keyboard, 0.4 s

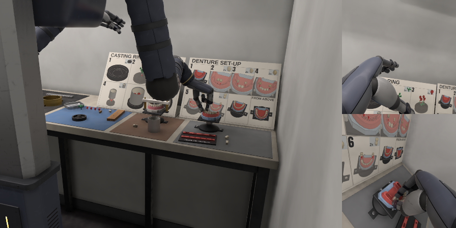R 149 320 1071, 15 99 3, 99 -15 6, 0, tips 15 37 124, 16 55 126, 7 45 64, -10 42 58, -22 41 52. L -221 15 1253, 81 55 18, 2 29 -96, 96, tips 15 12 123, 21 -106 124, 4 -106 125, -13 -107 122, -28 -104 102. Base. Camera 410, 1 31 95, 100 -3 0

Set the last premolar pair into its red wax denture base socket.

R> f4
